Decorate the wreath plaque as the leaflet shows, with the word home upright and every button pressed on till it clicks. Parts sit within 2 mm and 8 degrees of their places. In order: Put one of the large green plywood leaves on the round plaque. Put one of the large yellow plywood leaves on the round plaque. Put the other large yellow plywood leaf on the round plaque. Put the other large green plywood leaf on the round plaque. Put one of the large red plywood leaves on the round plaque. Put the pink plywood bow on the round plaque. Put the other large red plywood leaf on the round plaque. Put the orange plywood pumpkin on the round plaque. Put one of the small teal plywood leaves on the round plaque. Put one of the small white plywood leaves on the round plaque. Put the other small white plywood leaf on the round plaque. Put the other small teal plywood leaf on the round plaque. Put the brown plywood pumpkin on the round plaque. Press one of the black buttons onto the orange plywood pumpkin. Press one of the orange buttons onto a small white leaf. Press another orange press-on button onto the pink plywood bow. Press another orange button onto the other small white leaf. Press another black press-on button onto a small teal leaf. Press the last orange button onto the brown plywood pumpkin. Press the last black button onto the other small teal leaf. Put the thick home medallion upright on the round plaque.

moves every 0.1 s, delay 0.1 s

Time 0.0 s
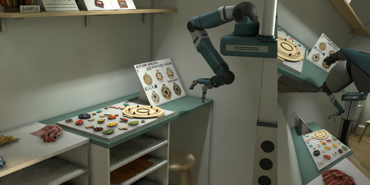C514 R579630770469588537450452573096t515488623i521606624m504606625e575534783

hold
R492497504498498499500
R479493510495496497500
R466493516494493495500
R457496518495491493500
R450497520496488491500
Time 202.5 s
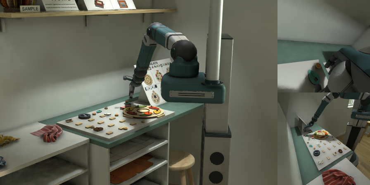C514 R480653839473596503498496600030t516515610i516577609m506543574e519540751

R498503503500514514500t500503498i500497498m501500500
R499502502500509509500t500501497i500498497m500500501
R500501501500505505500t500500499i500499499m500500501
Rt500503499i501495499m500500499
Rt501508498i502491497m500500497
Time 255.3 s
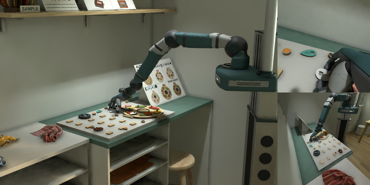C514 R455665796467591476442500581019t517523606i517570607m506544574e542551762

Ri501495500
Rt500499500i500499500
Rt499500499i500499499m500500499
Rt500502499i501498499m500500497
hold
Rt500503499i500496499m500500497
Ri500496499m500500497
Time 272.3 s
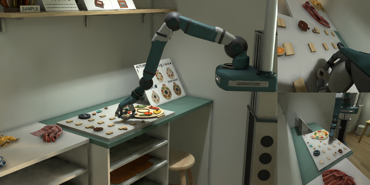C514 R478660745501600502401501513016t517525607i517567608m506544565e540527738

R495507505
R499505502
R501504501
hold
hold
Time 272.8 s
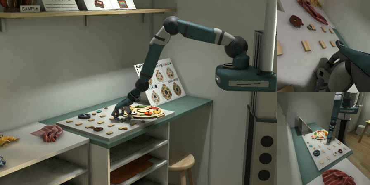C514 R472663749500600502401500517016t517525607i517567608m506544565e539531740

hold
Rt500501499i501498499
Rt499500500i500499500
Rt500498500i500502500
Rt499495501i499504500
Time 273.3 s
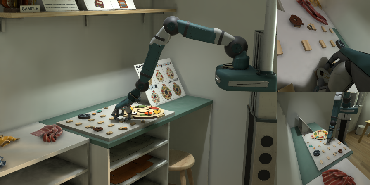C514 R472664749500600502401500517016t517525606i517568608m506544565e539531740

Rt499493501i499507499m500500502
Rt499496500m500500506
Rt500499500i500502500m500500506
Rm500500506
Rt500501500m500500504
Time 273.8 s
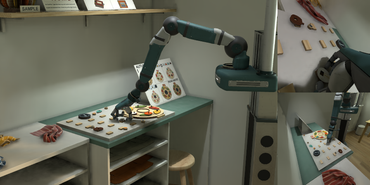C514 R472664749500600502401500516025t517519607i516575608m506543570e539532740

hold
hold
R500497500497504501500
R500495501495507501500
R500498501496506501500
R500504500
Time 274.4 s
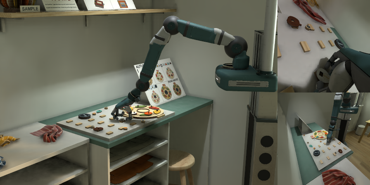C514 R472663749499600499402500520024t517519607i517574608m506543574e539531740

hold
R500502500
hold
hold
Rt500504500i500495500
hold
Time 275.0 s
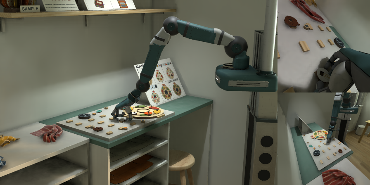C514 R472664749499600497403500524024t517520607i517574608m506543574e539532740

Ri500495500
Rt501503500i501495500
Ri501495500
Rt500499499i500499499
Rt499501499i500498498m500500499
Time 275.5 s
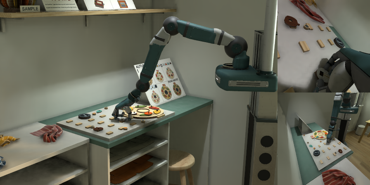C514 R472664749499600497403500523017t517523607i517567609m506543574e539532740

Rt499502499i500497498m500500497
R500499500t500504499i501496499
R500497500m500500497
R500494500m500500497
R500490500m500500497
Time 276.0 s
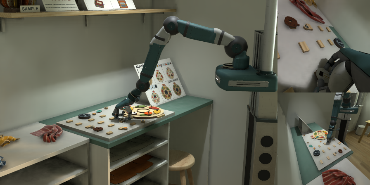C514 R472663749499600497403500523016t517524607i518567607m506543570e539531740

R500488500m500500497
R500487500
R500490500m500500497
hold
hold
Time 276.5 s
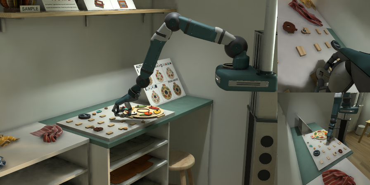C514 R472658749499600497403500523015t517525607i518567608m506543566e541527740

hold
R495501504500501500500
R489502510499502500500
R479505518499504500500
R471507524498505500500
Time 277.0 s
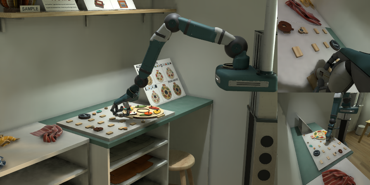C514 R469658751499600496403500526015t517525607i518567608m506543565e540528741

R471508524498505501500
R476508520499504501500
R486508512
R495507506500501501500
R500505502
